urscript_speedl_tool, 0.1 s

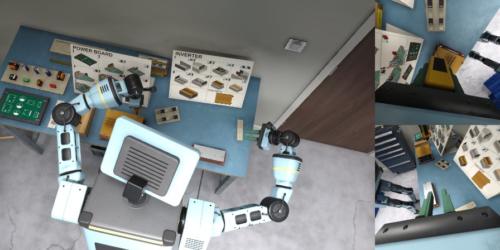R 371 1478 495, -77 57 27, 32 -1 95, 21. L -156 1497 649, -2 100 0, -3 0 -100, 42. Base. Camera 1738, 6 94 34, 100 -6 0

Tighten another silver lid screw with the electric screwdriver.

speedl(in_tool([0.000, 0.000, 0.000, 0.00, 0.00, 0.00]), a=5) # right
rq_move(207) # right
speedl(in_tool([-0.027, 0.142, -0.110, 0.00, 0.00, 0.00]), a=5) # left
rq_move(181) # left
set_base([0.000, 0.000, 0.00])
